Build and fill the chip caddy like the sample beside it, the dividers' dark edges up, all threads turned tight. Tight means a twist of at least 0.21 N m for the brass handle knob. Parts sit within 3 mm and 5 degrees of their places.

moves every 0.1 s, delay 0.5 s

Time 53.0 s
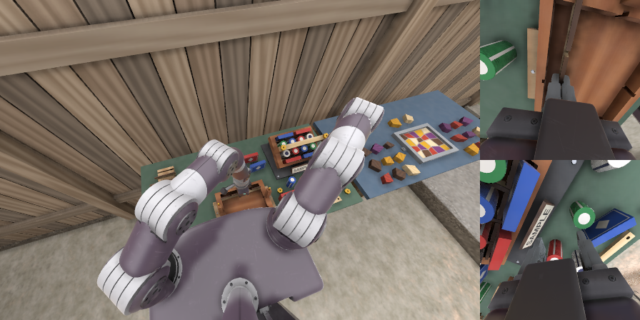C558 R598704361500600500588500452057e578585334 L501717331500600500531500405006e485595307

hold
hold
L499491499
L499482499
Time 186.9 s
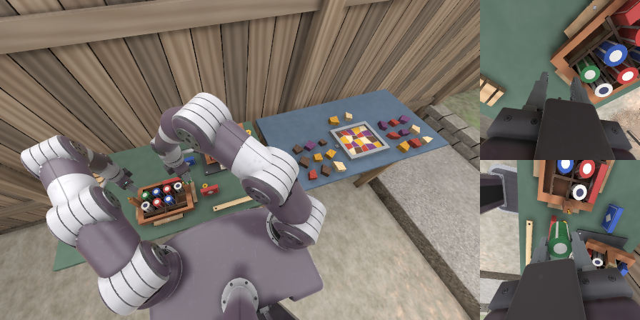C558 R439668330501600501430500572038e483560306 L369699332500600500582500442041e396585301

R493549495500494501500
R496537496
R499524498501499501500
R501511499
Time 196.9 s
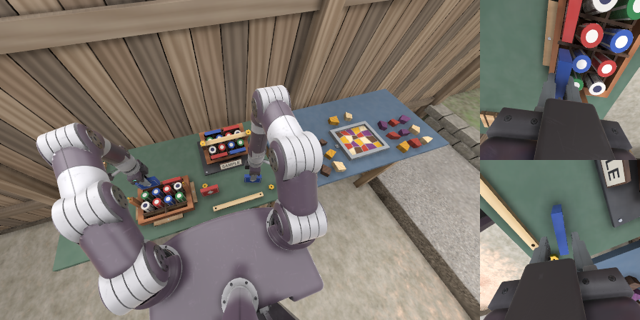C558 R517706351500600500502500600039e520579340 L386697337501600500531500405019e406580306

R500501500 L500501500500500501500
R500503500500501500500 L500502500
R501503499 L501502500500500501500
R501503499e500505498 L501502500e501502502
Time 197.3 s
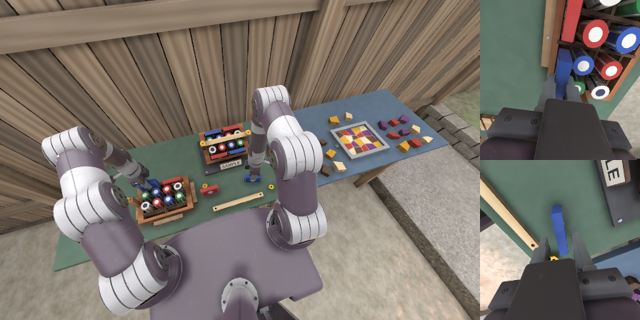C558 R517706351500600500502500600039e520579340 L385700337500600500531500405019e405583306

R501503499e500505497 L500502499e498503503
R501503499 L500502499e499503503
R501503499 L501502499e498503502
R500504499 L501503499
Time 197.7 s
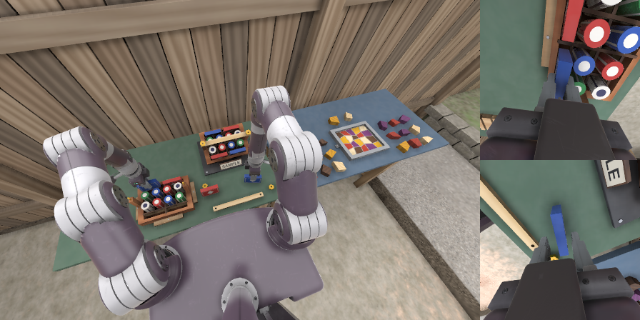C558 R517706351500600500503500600039e520580340 L385701337500600500531500405019e405584307

R500504500e500505498 L501502498e499502501
R501504499e500506498 L501502498
R501503499e499505500 L500502499
R501503499e500504500 L500503499e500503502
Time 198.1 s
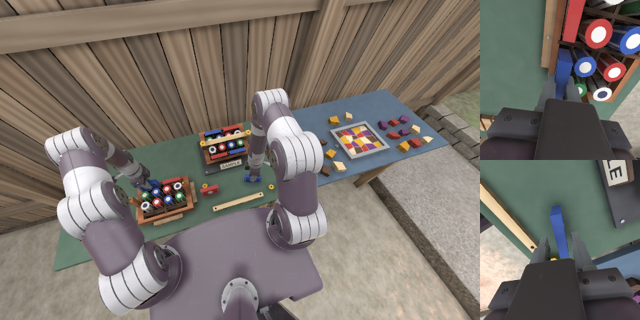C558 R517708351500600500503500600039e520581340 L385702337499600500531500405019e405585308

R500503499e499505500 L501505499
R500503499e500505498 L501505499e500503502
R501504499e500505498 L501504499e499505501
R501503500e501505498 L500504499e500503502
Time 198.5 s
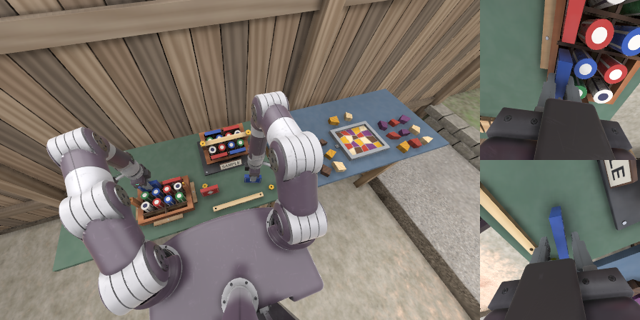C558 R517710351500600500503500600039e520583339 L385704337499600500531500405019e404585308

R501503499 L501505499
R500503500 L500504500
R501504498 L501505499
R501502499 L500504499
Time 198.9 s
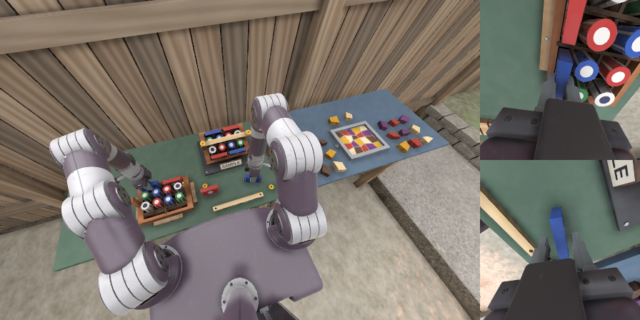C558 R517712351500600500503500600039e520585339 L385706337499600500531500405019e404587309

R501502499 L501505499
R500502499 L501504499
L501502499
L500500499
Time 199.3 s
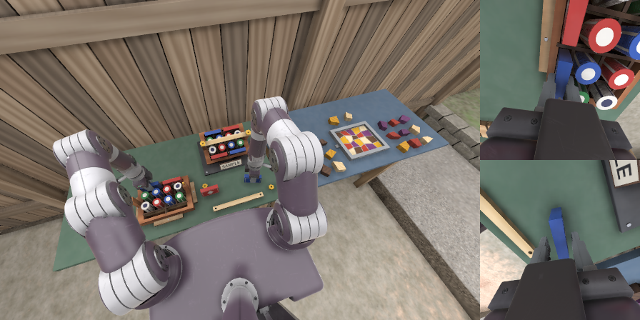C558 R517714351500600500503500600039e520587339 L385708337499600500531500405019e404589309

hold
R501500499500500500475 L501499499500500500510
L501499499500500500505
hold
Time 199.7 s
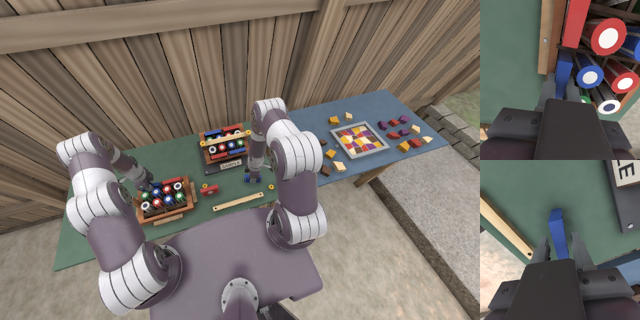C558 R517715351500600500503500600039e520588339 L385711337499600500531500405019e403591310

hold
hold
R501500500500500500494
hold
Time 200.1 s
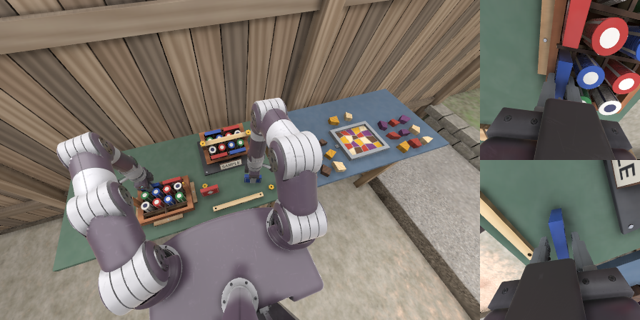C558 R517715351500600500503500600035e520588339 L385711337499600500531500405028e403592310

hold
R500492499 L501490500
R496484497 L501481499
R486477492500498500500 L500471499500496500500
R474473487500496500500 L498468497500490499500
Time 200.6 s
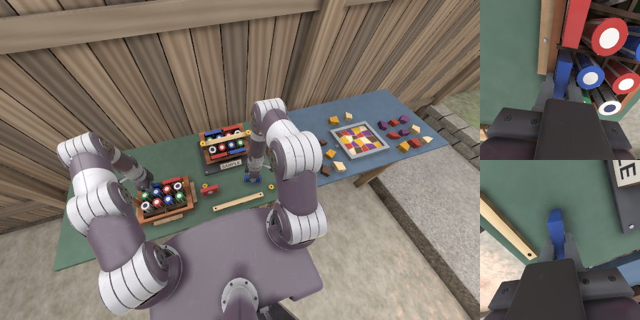C558 R517715351500600499503501600018e520588339 L385711337499600500531500405024e403592310

R463473483500495500500 L495474497500479499500
R457475480500495500500 L492486496500470500508
R455476479500495500500 L491495496500464500500
R455477479499494501500 L491499496500461500508
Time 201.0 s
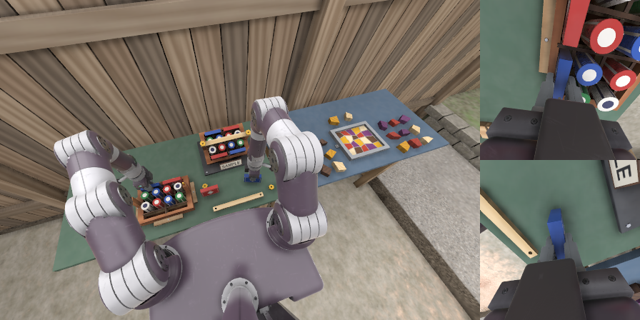C559 R516712350500600500503500600018e520586338 L385708336499600500531500405024e404589309

R455479478499494501500 L491503495499460500500
R454482478499494501500 L491506495499463500500
R453487478500494501500 L494509496500471500500
R452492478500494501500 L496510498500481501500
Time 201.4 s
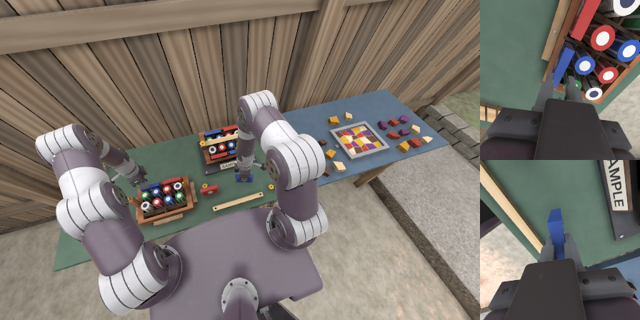C558 R503702345501600500497500600018e509576331 L383698336500600500555500417031e404581306

R451494477499493501500 L499507499500490501500
R451494477499493501500
R452494478499494501500 L501499499
R452495478500494501500
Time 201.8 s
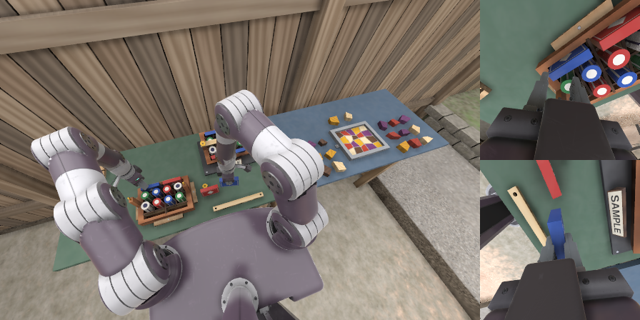C558 R485693336501600500489500599018e498569320 L379699334500600499591499458039e401582305

R454496478500494501500
R458498480500495501500
R471504486499496501500
R483508492
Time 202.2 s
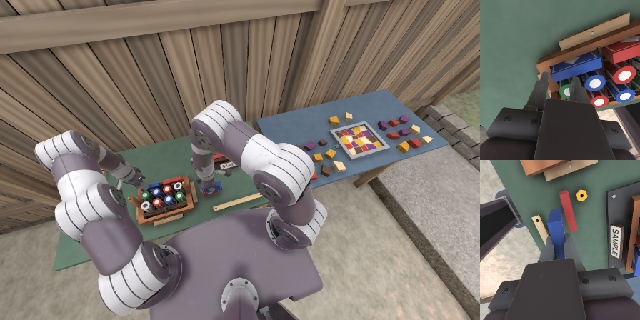C558 R465691327501600500479500598018e488569310 L378703334500600500597500476039e400585305

R494506497
hold
hold
R501499499
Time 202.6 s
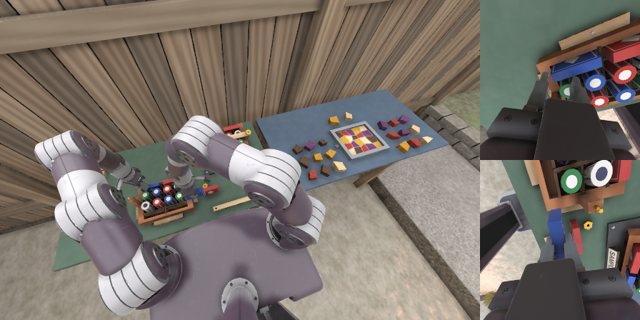C558 R446690319501600500472500596018e479572303 L378702334500600500597500476039e400585306

B500501500
B499509500
B497523500
B495536500
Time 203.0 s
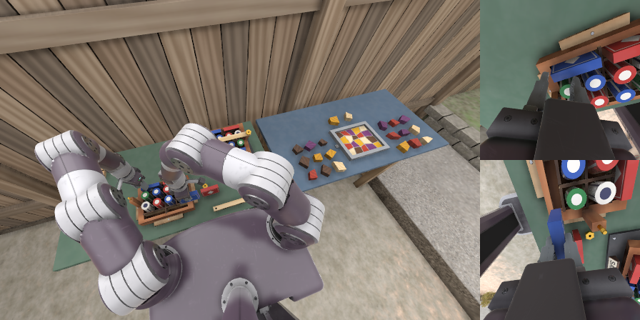C558 R442692317500600500470501595018e476575302 L378702334500600500597500476039e400585305

B494541500
B495536501
B497523501
hold
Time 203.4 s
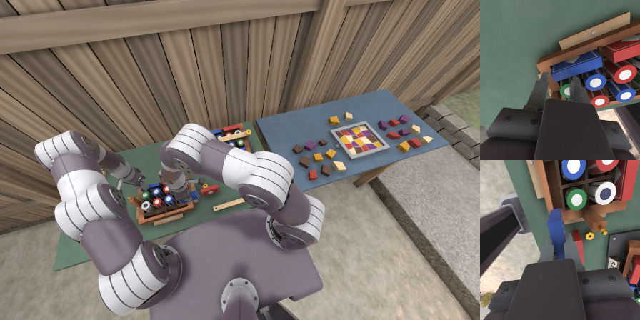C558 R441692317500600499470501595018e475576301 L378702334500600500597500476039e399585305

hold
hold
hold
hold
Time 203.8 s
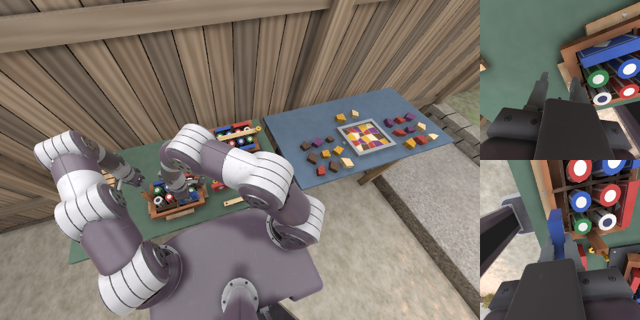C558 R442692317501600500470500595018e478576302 L379703334500600500597500476039e402585306

hold
hold
hold
hold
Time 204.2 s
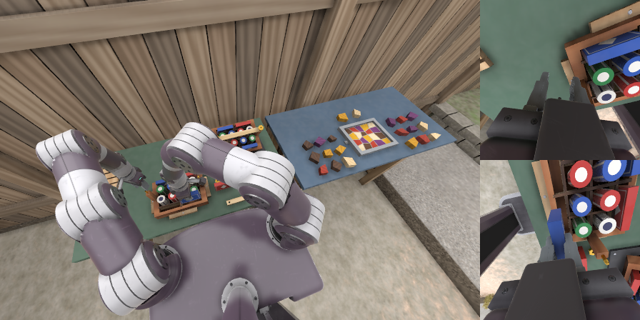C559 R442692317500600499470501595018e475575301 L378702334499600499597501475039e400585305

hold
R497503504
R494507508
R496513506
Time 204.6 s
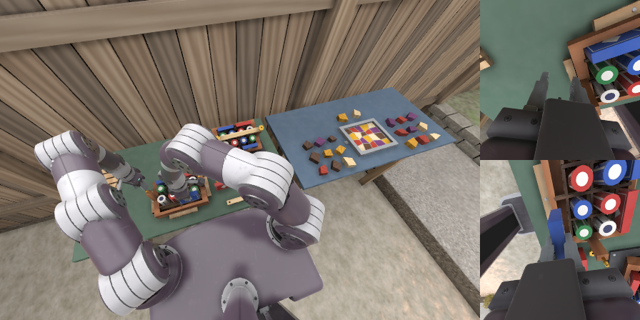C558 R442692317501600500470500595018e477576302 L379703334500600500597500476039e401585306

R500516502
R502515500
R502511499
R501506499
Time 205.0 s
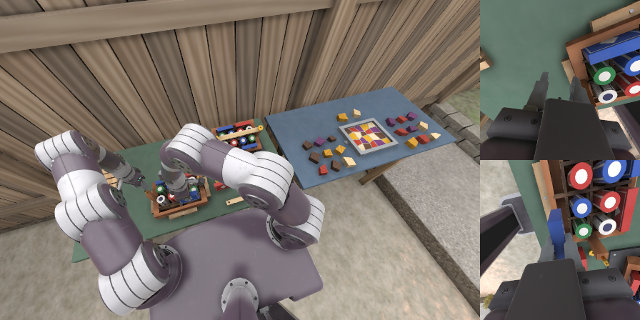C558 R441693318500600500470500595018e475576302 L378702334500600500597500476039e400585305

R501503499
hold
hold
hold
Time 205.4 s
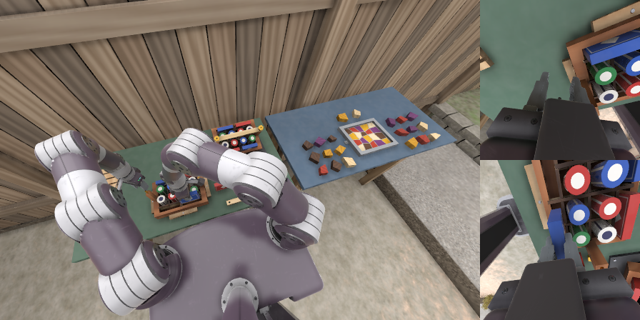C558 R440699319500600499470501595018e474582304 L378702334500600500597500476039e401585305

hold
hold
hold
hold
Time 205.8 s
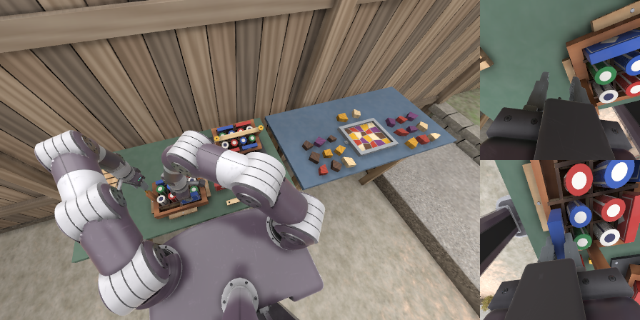C558 R440701319500600500470500595018e473584304 L378702334500600500597500476039e400585305

R502500499500500499500
R501501499
R501502499
R501503499
R501503499
R501502499
R501502499
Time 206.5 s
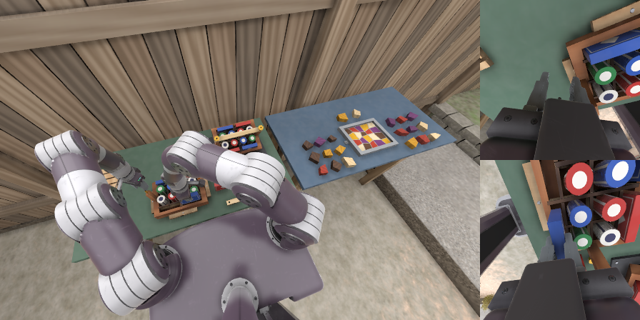C558 R440701319501600499470501595018e473584304 L378702334500600500597500476039e400585305

R501502500
R501502500
R501502500
R501503500
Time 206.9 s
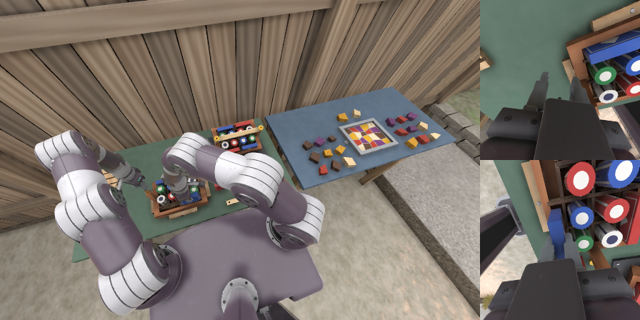C558 R440703319501600499470501595018e472586304 L378702334500600500597500476039e400585305

R501503500
R502504499
R502504499
R501505499
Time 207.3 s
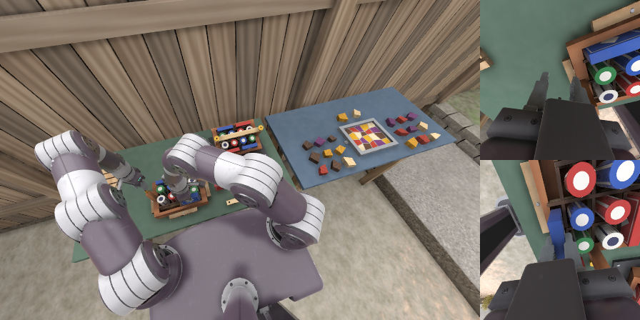C558 R440704319501600499470501595018e472587304 L378702334500600500597500476039e400585305

R501505500
R501505500
R501504499
R501504499
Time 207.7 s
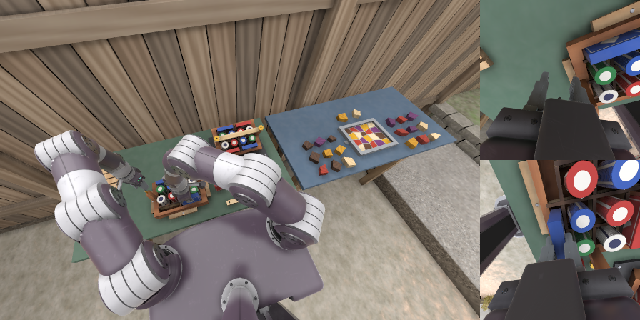C558 R440706319501600499470501595018e472588305 L378702334500600500597500476039e400585305

R502505499
R502505500
R501504499
R501503499500500500510
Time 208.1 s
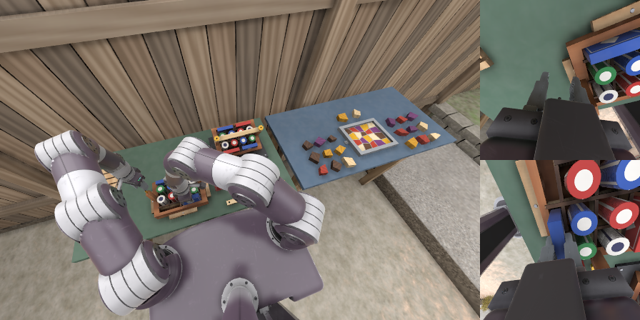C558 R440709319501600499470501595018e471590305 L378702334500600500597500476039e400585305

R501502499500500500505
hold
hold
hold
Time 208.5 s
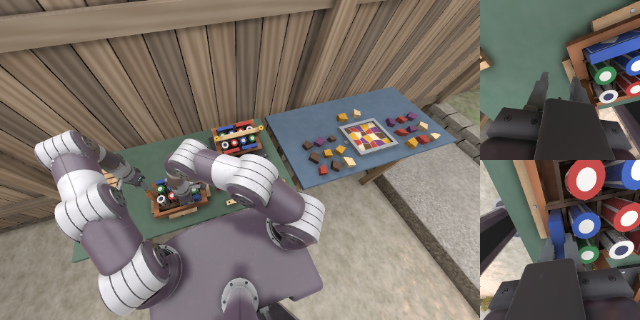C558 R440711319501600499470501595018e471593305 L378702334500600500597500476039e400585305

hold
R501491499
R502481499 L502498500
R504470499 L509496502500502500500
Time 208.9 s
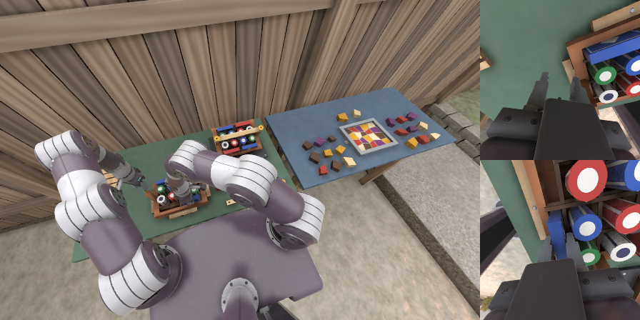C558 R440712319501600499470501595023e470594305 L378702334500600500597500476039e400585305

R510466499501500501510 L518494504500505500500
R524474498 L531490509500509500500
R540486496500499500510 L543486513500512500500
R550496496 L550484515500514500500
R555502496 L552484514500515500500
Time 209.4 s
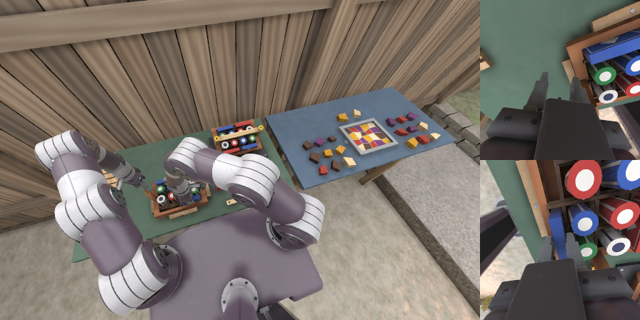C558 R440707319501600499470501595023e471590305 L379702334500600500597500475039e401585305

R556507497 L553483513500515499500
R555510499 L552483512500515499500
R555512502 L553484510500516499500
R555512504500500500500 L554484507500515499500
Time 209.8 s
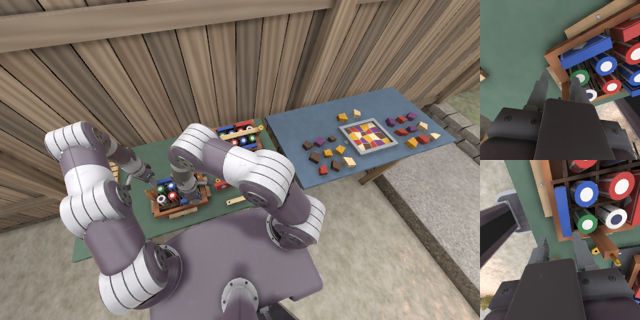C558 R451698318500600500469500595043e477578304 L392698339500600500593500462039e408581309

R555512507 L554484506500515499500
R555512510e543512513 L555484504500516499500e521493501
R553512514e545513514 L556488501500516499500
R553512515501500499500e541513521 L557493499500516500500
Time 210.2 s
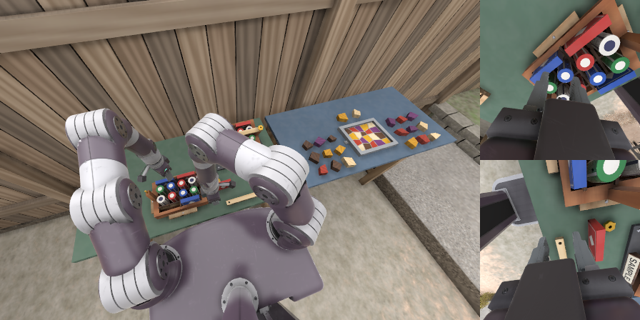C558 R474702318500600500469500595043e484575309 L413692344499600500582500443039e422574312

R553512517e541513527 L556503497500515500500e522499501
R551513519 L552512497500514499500
R549514520 L549522496500514500500
R545514519 L547529494500513500500
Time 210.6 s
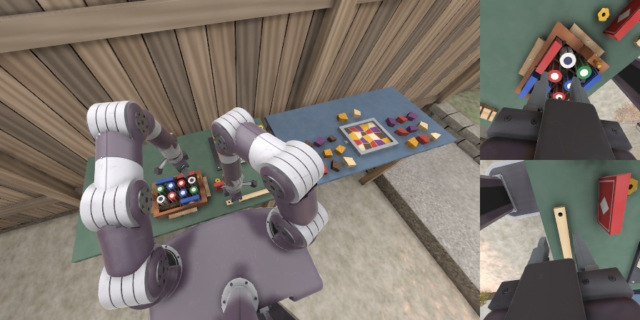C558 R496707321499600499469500595043e497579317 L435685347500600500567500426039e437568312

R532514514 L544532493500512499500
R517514507 L539531493500511499500
R506509503 L526526495500508499500
L514520496501505499500
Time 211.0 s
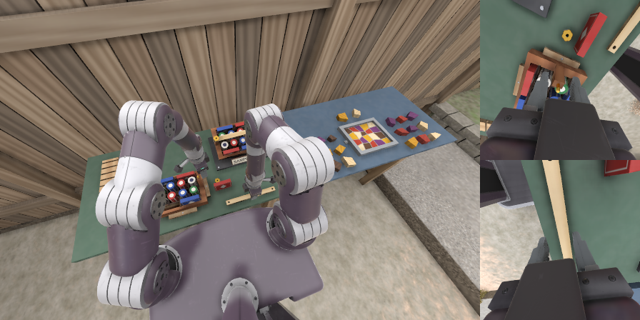C558 R517712328499600499469500595043e515584328 L458688346500600500550500413039e452568313

L504511498
hold
hold
L500499499
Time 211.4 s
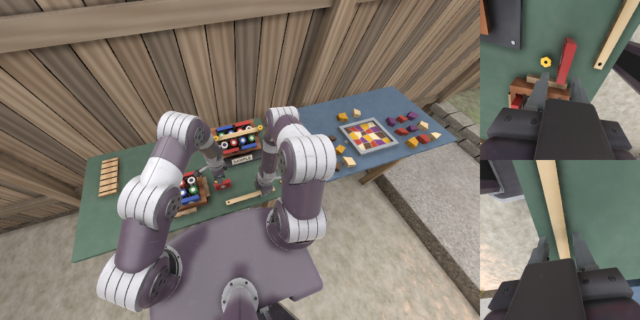C558 R528718333499600499469500595043e528590333 L474700344499600499535500406039e465579315

hold
hold
R498499499
R497499499 L498499499
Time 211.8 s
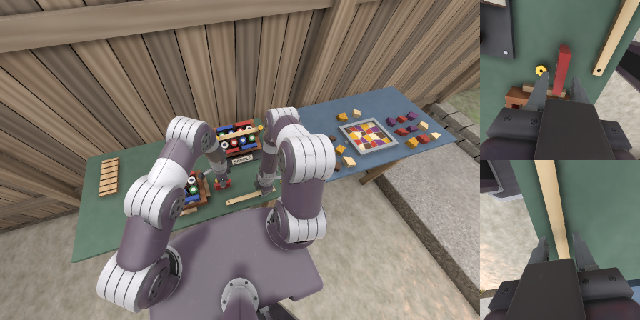C558 R528718333500600500469500595043e528591334 L477705343500600500532500405039e468583316

hold
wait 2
L500504498
L500509497500501500500
L500514497
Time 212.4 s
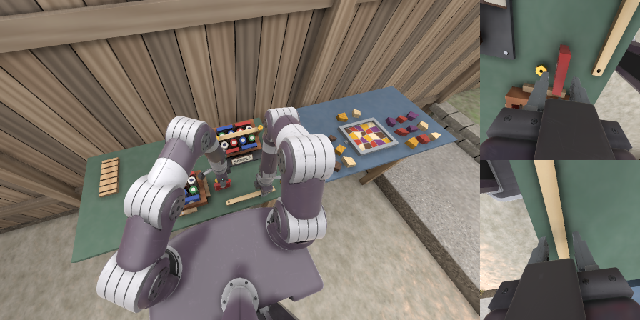C558 R528718333500600500469500595043e528591334 L477704343500600500532500405039e468583316

L500516498
L499514499
L499510499
L499507498
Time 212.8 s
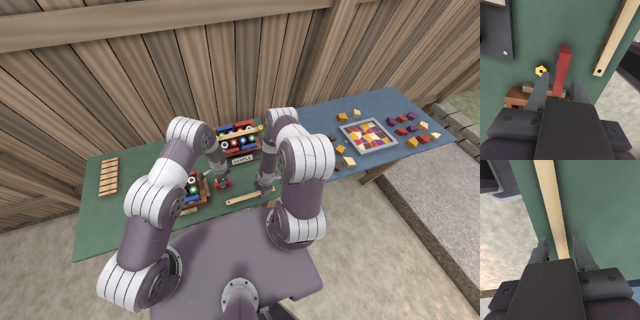C558 R528718334500600500469500595043e528591334 L477706343500600500532500405039e468584317

L500504499500500500475
L500502499
hold
hold
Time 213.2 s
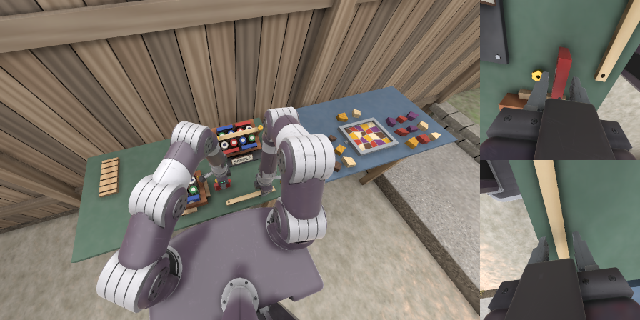C558 R528718333500600500469500595043e528591334 L477712343500600500532500405039e469590318

L499494498500500499494
L497485498
L491471495
L483462490
L474458486
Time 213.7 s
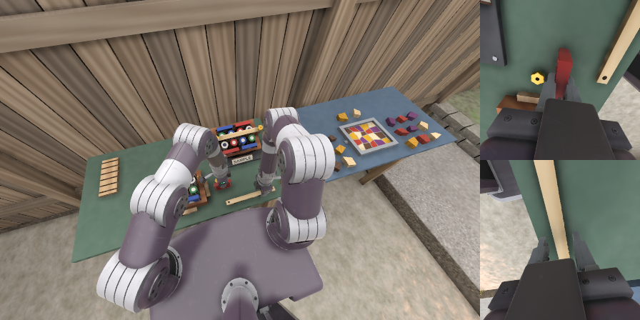C558 R528718334500600500469500595043e528591334 L477714343500600500532500405019e469592319

L468460484
L465464483
L462470481
L458481479
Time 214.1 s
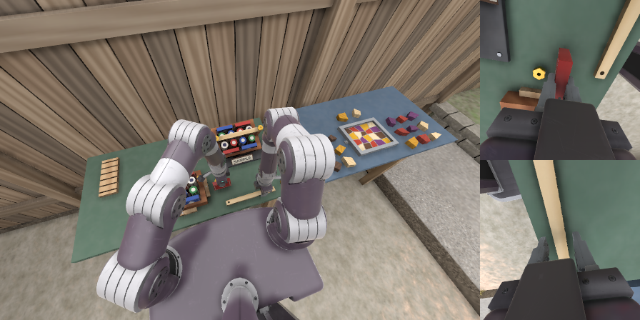C558 R528718333500600500469500595043e528591333 L475708342501600500531500405019e467586317

L454491477
L451498475
L450500475
L450500475
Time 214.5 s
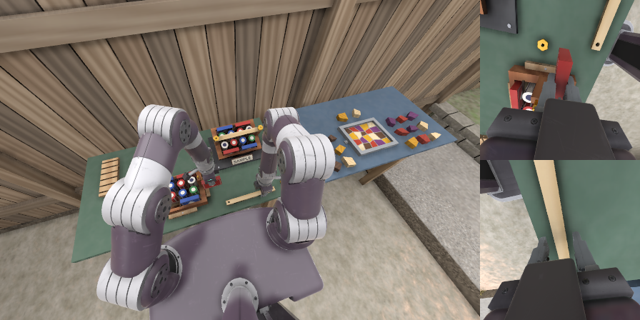C558 R528718334500600500469500595043e528591334 L464692337501600500531500405019e458569312

L451499476500501501500
L452501475
L454505476
L461516480
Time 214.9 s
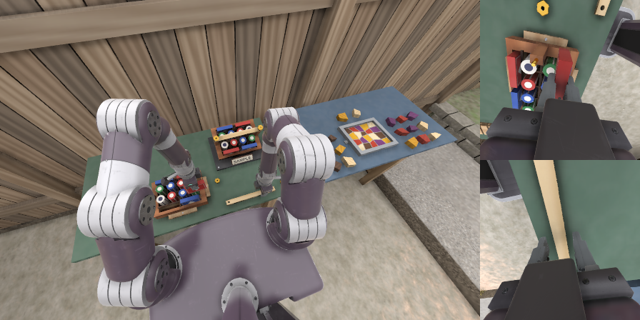C558 R528718334500600500469500595043e528591334 L445687328501600500531500405019e445563308

L471526486
L484526493
L493519497
L498509499
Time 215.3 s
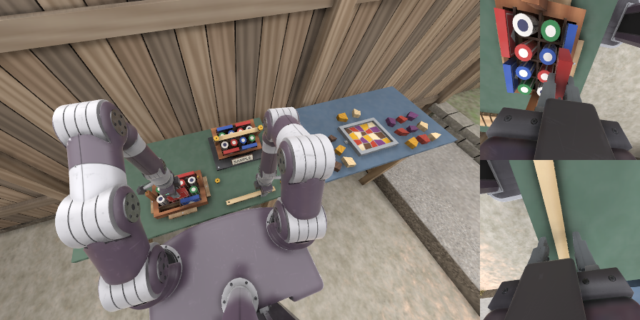C558 R528718334500600500469500595043e528591334 L425687318500600500530500405019e429562304

Le495503508
Le496500508
Le496500509
L500500499
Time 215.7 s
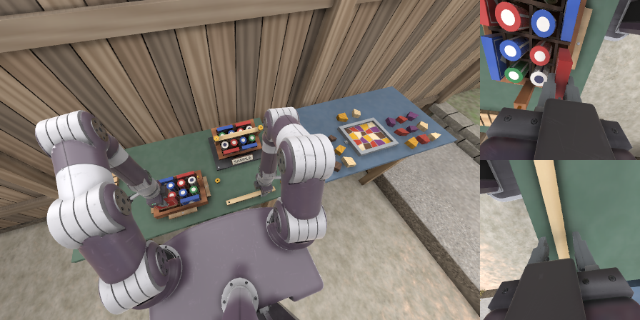C558 R528718334500600500469500595043e528591334 L413696312500600500530500405019e417570305

hold
hold
R500501499 L501500499
R500502499 L501502498501500501500
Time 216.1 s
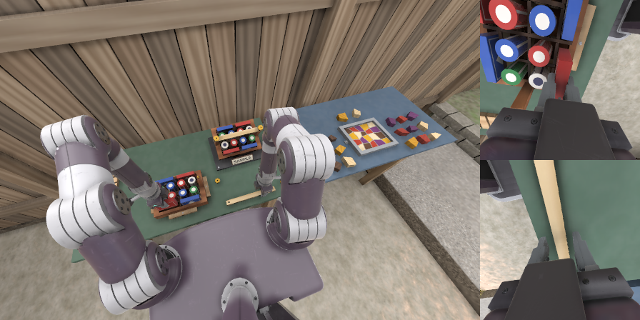C558 R528718334500600500469500595043e528591334 L412699312500600500531500405019e416572305

R500502499 L500503498
R500502499 L500503498
R500502499 L500503499
R500502499500501500500 L500503499
